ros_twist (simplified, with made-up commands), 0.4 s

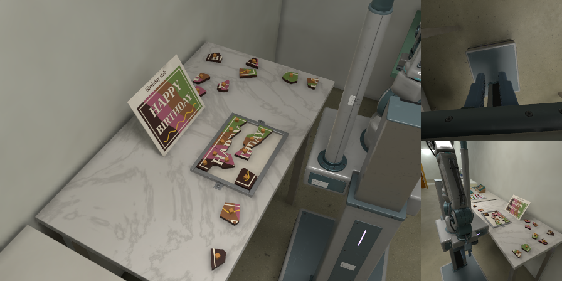R 346 -35 145, 0 0 -100, -10 -100 0, 19. Base. Camera -1002 188 1124, 63 25 -73, 36 -93 0

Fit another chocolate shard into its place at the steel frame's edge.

twist: {linear: {x: -0.001, y: 0.003, z: 0.000}, angular: {x: 0.00, y: 0.00, z: 0.00}}
gripper: {position: 0.019}
cmd_vel: {linear: {x: 0.037, y: 0.002}, angular: {z: 0.262}}
